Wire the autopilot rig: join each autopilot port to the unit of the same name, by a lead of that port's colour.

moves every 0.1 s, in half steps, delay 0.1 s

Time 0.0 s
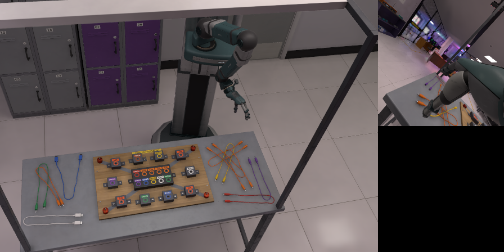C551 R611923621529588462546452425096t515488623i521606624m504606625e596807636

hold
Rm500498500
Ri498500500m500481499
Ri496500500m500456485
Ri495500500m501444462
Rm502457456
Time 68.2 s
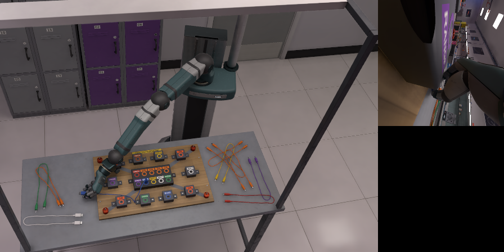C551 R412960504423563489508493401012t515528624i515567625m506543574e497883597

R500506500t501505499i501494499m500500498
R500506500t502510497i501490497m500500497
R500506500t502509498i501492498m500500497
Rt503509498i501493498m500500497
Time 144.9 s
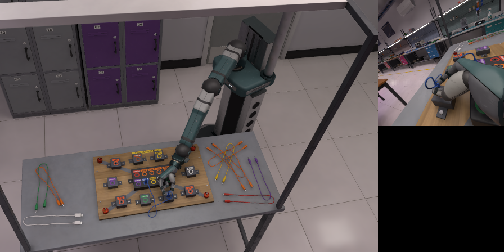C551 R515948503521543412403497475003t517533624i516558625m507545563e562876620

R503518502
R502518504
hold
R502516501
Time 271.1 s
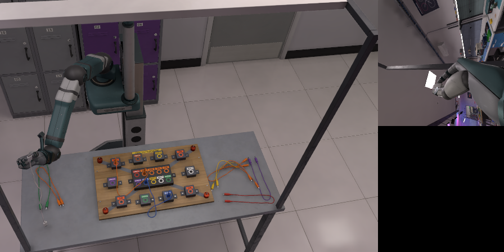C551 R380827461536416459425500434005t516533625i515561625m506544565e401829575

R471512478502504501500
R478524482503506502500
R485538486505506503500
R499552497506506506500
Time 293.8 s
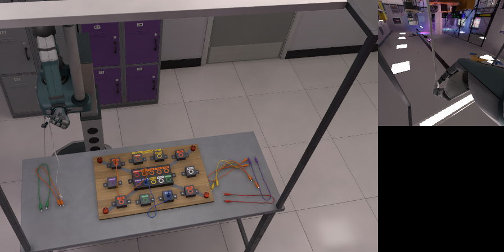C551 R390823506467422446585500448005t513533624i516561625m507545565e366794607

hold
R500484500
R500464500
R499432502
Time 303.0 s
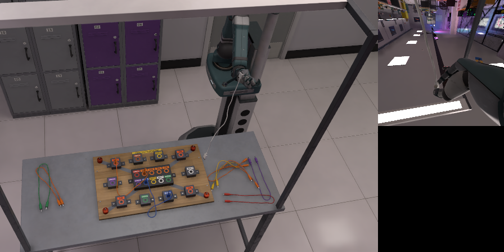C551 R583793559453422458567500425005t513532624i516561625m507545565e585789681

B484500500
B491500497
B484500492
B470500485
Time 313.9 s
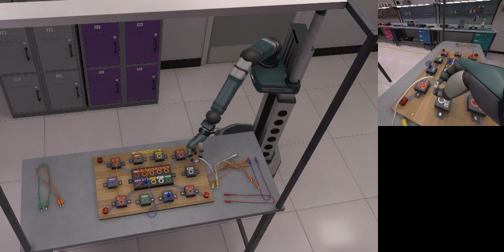C551 R548928541517576437403501475005t513533624i516561625m507545565e607841645

R487534502500502500500
R483544502
R481552501500502500500
R479550500
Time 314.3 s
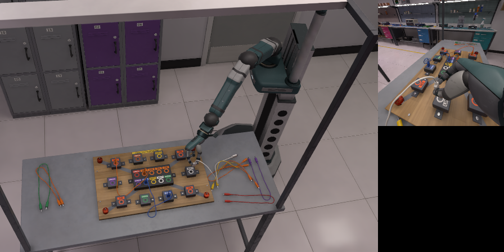C551 R545934542517576437403501475005t513533624i516561625m507545565e605846644

R484538500500502500500
R490524501
R496510502
hold
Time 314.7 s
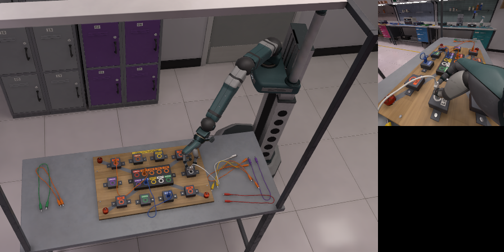C551 R542943541516576437403501477005t513533624i516561625m507545565e603854643

R499500502
hold
R500500500498502499500t500507498i501494499
R505506499494506494500m500500499
R508514498492510490500t501508497i501492498
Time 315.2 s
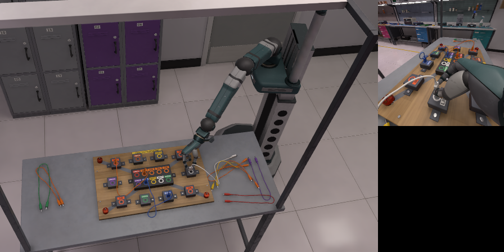C551 R542943541516576437403501477005t513533624i516561625m507545565e603854643

R509516496491510488500t501508498
R508514498492508490500m500500499
R505510499
R502508501
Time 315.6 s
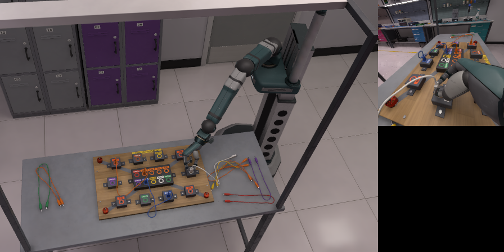C551 R544946541517571431402507483004t512533624i516561625m507545564e603856642

hold
hold
R500502500
hold
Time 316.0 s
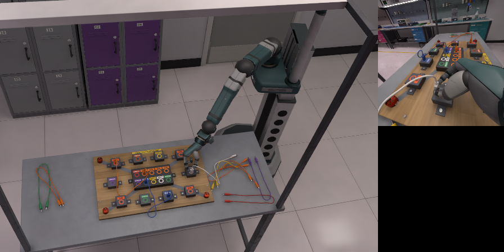C551 R544947541517570431402508483004t512533624i516561625m507545563e603857642

Rt502510497i502490497
R500500504502498501500t502513496i502486496
R499496509503498502500t502516495i502484495
R498494511502498504500t502514496i502486495
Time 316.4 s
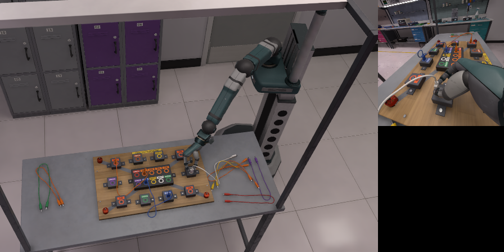C551 R544947541517571431402507483004t513534624i516561625m507545563e603857642

R498494511502496504500t502511497i502489496
R499496506502498504500
R499502502
R500506500
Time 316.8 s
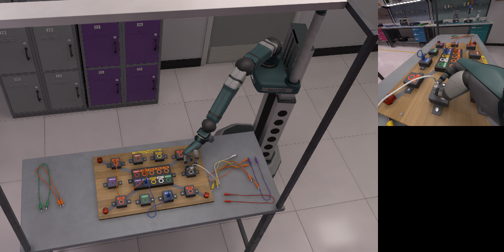C551 R544946543516572433402505481004t512533624i516560625m507545563e603854642

R500504500
R500504500
hold
R500506500
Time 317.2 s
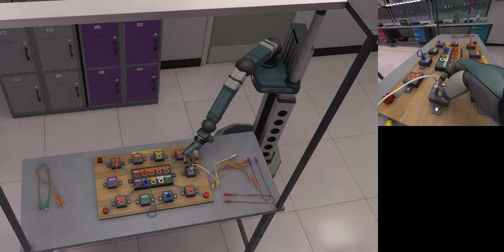C551 R544947543516572433402505481004t513533624i517560625m507545563e603855642

Rt502514496i501487496
Rt503517495i502485495
Rt503519493i502483493
Rt503521492i503480492
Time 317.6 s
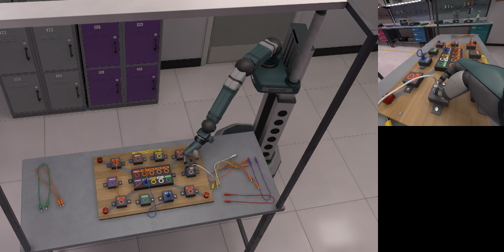C551 R543947543516572433402505481004t513534624i516560625m507545563e603856642

Rt503523491i503478491
Rt503524490i504477490
hold
R500502500
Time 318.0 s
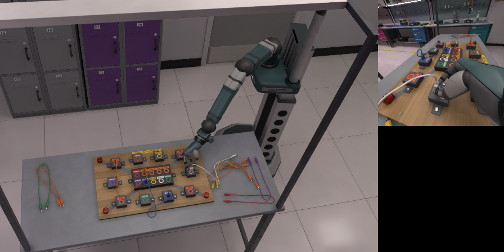C551 R543947543516572433402505481003t513534624i516560625m507545563e603856642

R500500500
R497500498
R496500495
R499500495500500500500t504521492i502479491
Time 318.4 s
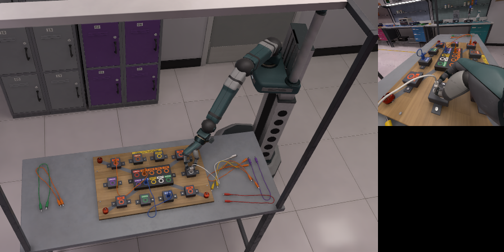C551 R543947543516572433402505481003t513534624i517560625m507545563e603856642

R502500497t505524491i503477490
R503502499
R506502501
R507502504t504522492i504479491
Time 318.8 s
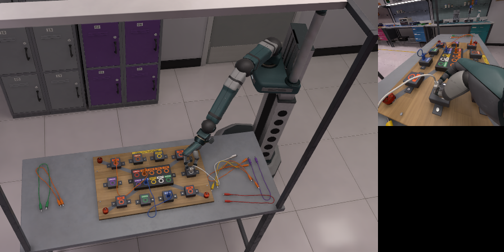C551 R544947542517572433402505481003t513534624i515560625m507545563e603856642

R505502507t504524491i504477490
R500502507
R497500505
R494500503t506520492i495480491
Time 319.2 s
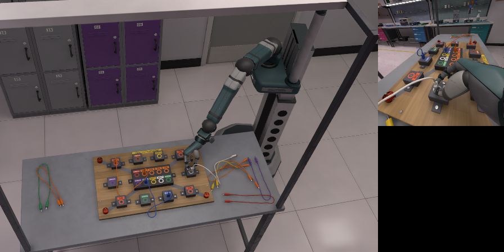C551 R544947543517572433402505481001t511536623i524559625m507545563e603855642

R493500500t510511496i492487494m500501499
R494500499t513506499i493491496
R497504498t513513497i500488496
R497502494t507518494i502487495
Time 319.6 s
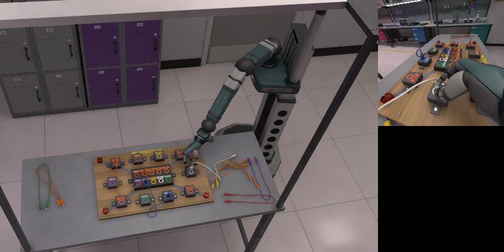C551 R543947543516572433402505482004t513533624i516559625m507545562e603855642

R500502493t503521493i503484495
R503500495t499512496i502490497
R505500496t498511497i501490497
R504502500t498510497i501488496
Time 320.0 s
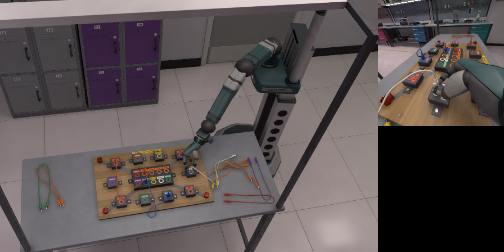C551 R543947542516573433402505481004t518535624i516561626m507546562e603856642

R504504505
R501504505t500512496i502487495
Rt500514495i502485494
Rt500517494i503482494
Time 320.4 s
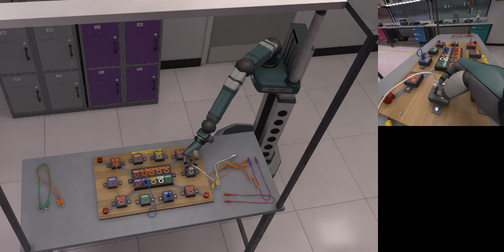C551 R543948543516572433402505481004t516534624i515561625m507546562e603856642

Rt500520493i503481493
Rt501522492i504479492
Rt502524491i505476490
hold
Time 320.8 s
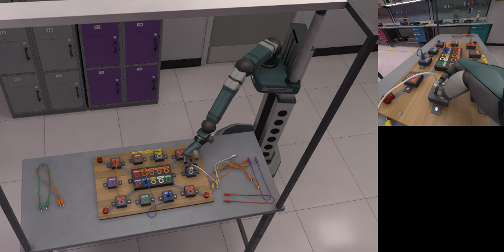C551 R543948543516572433402505481004t515534624i516561625m507545562e603856642

hold
Rt502523491
R500504500496502500500
R502504501488506497500
R501506503483508497500
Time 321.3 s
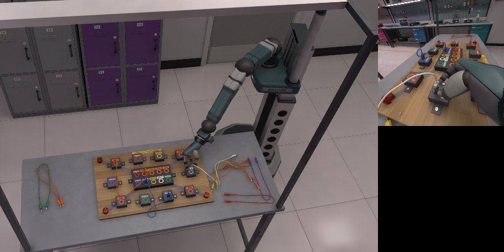C551 R543948543516572432402505482004t515534624i515560625m507545562e603856642

hold
Rt501524491
hold
hold
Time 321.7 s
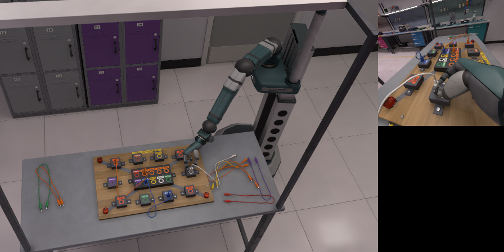C551 R544948543514566427401505485004t515534624i515560625m507545562e603856642

R502504501
R501506503
R500506500
R498506496
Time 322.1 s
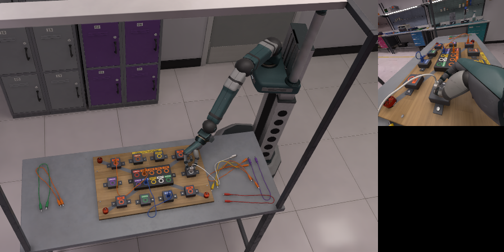C551 R544948543514566426401505485003t514534624i516560625m507545562e603856642

R499506495
R502508497
R504508500
R503510502
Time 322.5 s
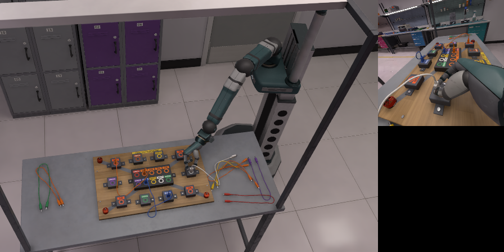C551 R544948543514566426401505485003t514534624i516560625m507545562e603857642

hold
R500510500
hold
hold
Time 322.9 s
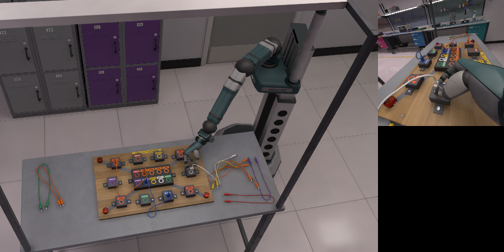C551 R544948543514566426401504485003t513534624i516560625m507545562e603856642

hold
R498508496507498500500
R498508496513494501500
R498506496518492501500
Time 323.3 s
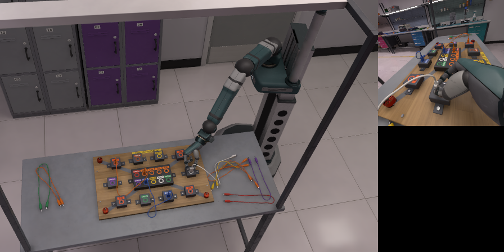C551 R544948543515567427401505485003t513534624i516560625m507545562e603857642

R498506496515492502500
R499508497506496501500
R502510501496502500500
R501510503494504499500
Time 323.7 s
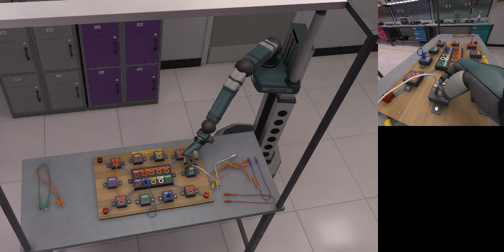C551 R544948542517573434402505480003t513534624i516560625m507545562e603857642

hold
hold
hold
Rt502525490i504475489
R499508502
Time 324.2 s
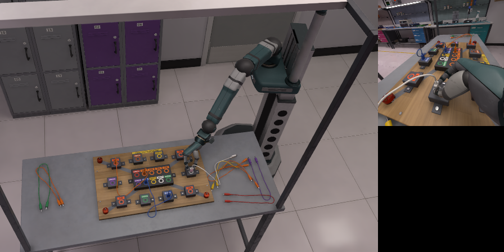C551 R544948543516571432402505482003t513534624i516560625m507545562e603856642

Rt502526489i504474488
R497510498t503526489
R499510495
R502510497
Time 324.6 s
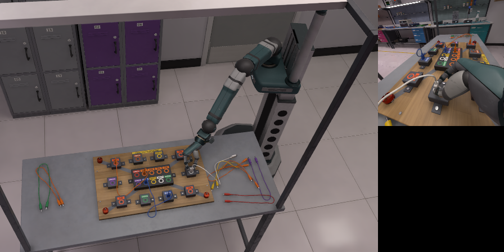C551 R544948543516571432402505482003t513534624i517560625m507545562e603857642

R504510498
R503510502
R502510501
R498510499
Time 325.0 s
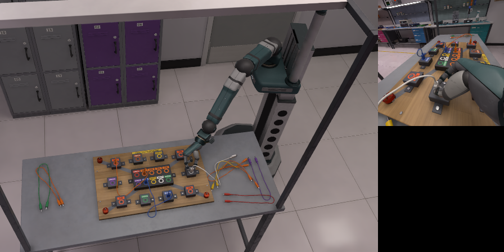C551 R544948543516571432402505482003t513534624i517560625m507545562e603856642

hold
hold
R500512500t505528488i504473487
R498514499t505530487i504471486
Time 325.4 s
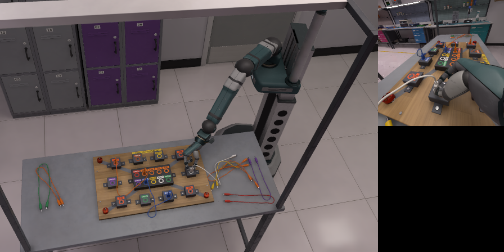C551 R544948543516571432402505482003t513534624i517560625m507545562e603857642

R499514497501500498500i505471485
R499516497
R501516498
R502518501
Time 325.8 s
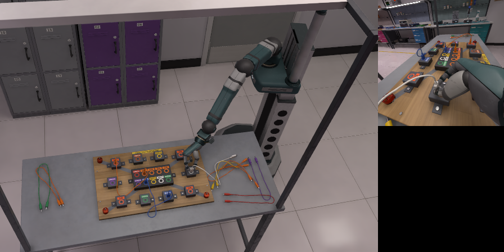C551 R544948542516571431402505482003t513534624i516559625m507545562e603857642

R501518503
hold
R500516500
R499516497
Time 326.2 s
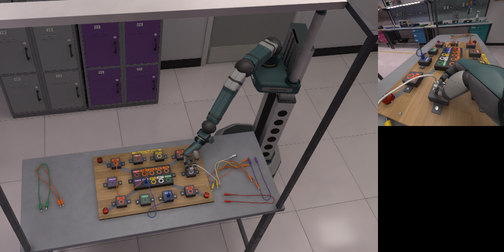C551 R544949543516571431402504482003t513534624i516559625m507545562e603857642

hold
hold
hold
hold
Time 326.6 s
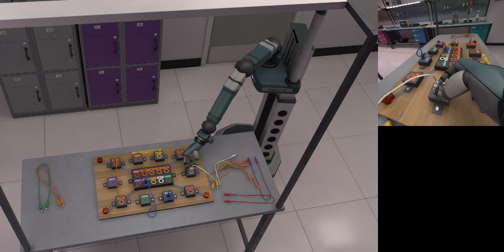C551 R544949543516571431402505482004t514534624i516559625m507545562e603857642

hold
R501518498
R501520498
R502520497
R501522498
R502522501t503531486i505472486
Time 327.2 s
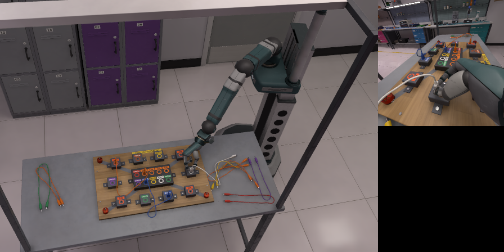C551 R544949542516571431402505482003t514534624i516559624m507545562e603858642

R501522503t505531486
R499518502
hold
R499514497
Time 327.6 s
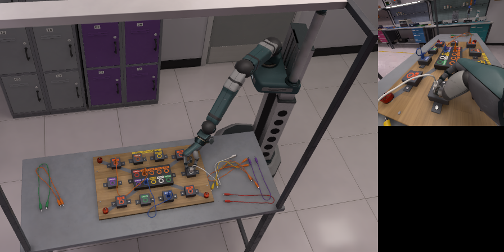C551 R544950543516571431402505482003t514534624i518559625m507545562e603858642

hold
hold
R499510497t505533485i504470485
R499504497t504526489i503476489
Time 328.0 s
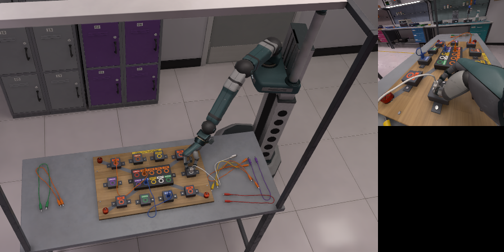C551 R544950543516571431402505482003t514534624i518559625m507545562e603858642

R499500497t501509497i501491497
R499498497t500499500i501501500
R499498497t501497500i501503500
Rt501495500i501505500
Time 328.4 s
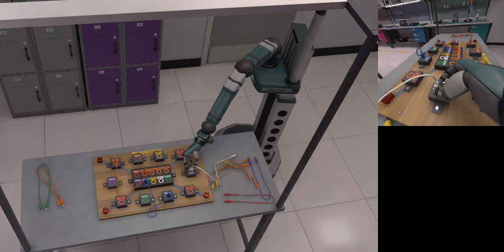C551 R544949543516571432402505482005t513533624i517560625m507545562e603857642

Rt502494500i500506500m500499505
Ri499504500m500499506
Rt501498500m500498508
Rm499499507
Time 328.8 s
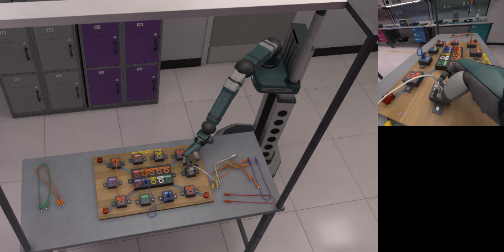C551 R544949542516571432402505482014t515527624i517566625m507544566e603858642

R498498503i499500500
R497484517500502500500
R496464527m500500502
R494438529500502500500
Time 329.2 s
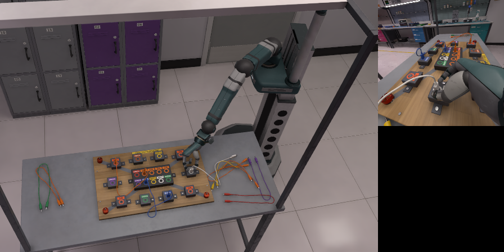C551 R543948543516571432402505483014t515526624i516567625m506543572e603856642

R494420522502500501500
R495412513510494506500
R499418506516486509500
R500438500515486511500
